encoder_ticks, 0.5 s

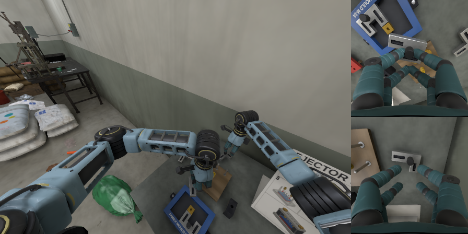R joints 62 17 -53 57 -127 96 -120, 595 -170 82, -1 1 -100, 86 -51 -1, 26, tips 19 -21 131, 19 21 131, -19 21 131, -19 -21 131. L joints 71 17 -80 110 -106 99 116, 361 -13 137, 0 -1 -100, 89 45 0, 8, tips 18 12 130, 19 -13 130, -19 -5 130, -19 5 130. Torso joints 761. Base. Camera 138 22 623, 75 20 -62, 26 -97 0
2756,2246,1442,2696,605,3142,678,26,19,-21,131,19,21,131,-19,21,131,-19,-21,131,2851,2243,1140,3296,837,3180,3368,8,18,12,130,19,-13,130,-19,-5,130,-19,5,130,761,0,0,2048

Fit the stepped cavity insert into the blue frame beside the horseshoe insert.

2755,2246,1441,2696,602,3139,679,26,19,-22,131,19,22,131,-19,22,131,-19,-22,131,2852,2196,1095,3360,838,3168,3202,0,18,-16,113,19,30,94,-19,35,94,-19,-34,94,761,0,0,2048
